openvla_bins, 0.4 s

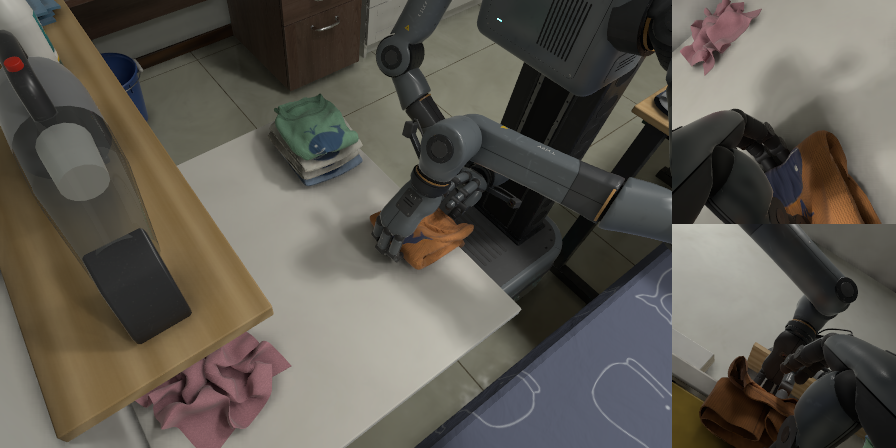R 220 -22 939, -69 70 -19, -18 -42 -89, 94, tips 17 -8 123, 29 102 125, 6 102 125, -18 102 121. L 123 13 881, 20 41 89, 76 -64 12, 55, tips 16 -11 123, 27 -83 124, 6 -83 124, -16 -83 121. Base. Camera 1496, 0 -57 -82

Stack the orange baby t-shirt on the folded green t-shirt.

115 137 121 128 129 131 249 128 128 128 128 128 128 128 128 128 128 128 128 128 128 128 128 128 128 147 128 128 128 128 128 128 128 128 128 128 128 128 128 128 128
